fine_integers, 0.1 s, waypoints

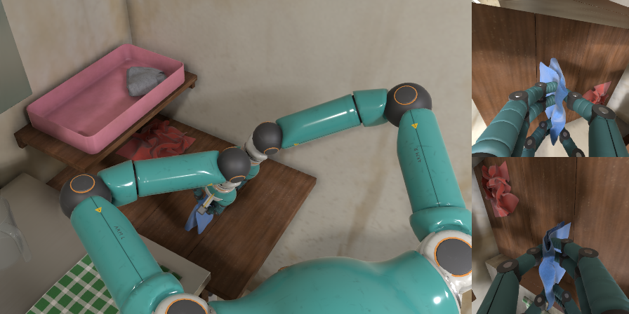R 550 33 955, 38 35 -86, -64 -58 -51, 1, tips 0 -13 147, 12 6 147, -12 4 148. L 480 93 953, 38 17 -91, 68 62 40, 1, tips 0 22 145, 12 5 143, -12 5 144. Base. Camera -285 261 1848, 70 -22 -68, -28 -96 2
54976,3262,95471,-24109,10640,-2915,88,0,-1290,14707,1152,609,14678,-1152,407,14750,48021,9250,95263,11722,25621,4583,56,0,2229,14453,1152,451,14349,-1152,474,14366,0,0,0

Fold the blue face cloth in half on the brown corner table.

51204,-71,90826,-23470,10356,-3195,0,0,701,13784,1152,-679,14086,-1151,-1082,14106,44309,5865,90629,11731,25738,4214,0,0,1230,14100,1151,1017,14060,-1152,1053,14072,13,-4,0
